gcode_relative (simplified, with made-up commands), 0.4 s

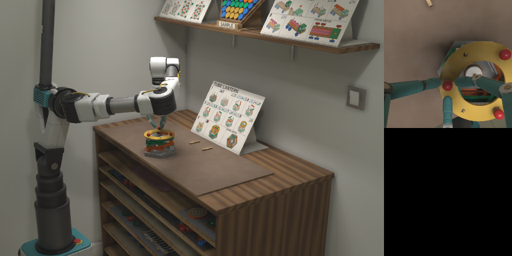R 485 -217 128, 0 0 -100, -90 -44 0, 26, tips 0 -19 199, 17 9 199, -17 9 200. Base. Camera -819 -2055 863, 60 73 -32, 77 -63 0

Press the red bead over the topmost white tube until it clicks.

G91 G1 X-0.8 Y0.6 Z6.1 A0.0 B0.0 C0.0 S25.7
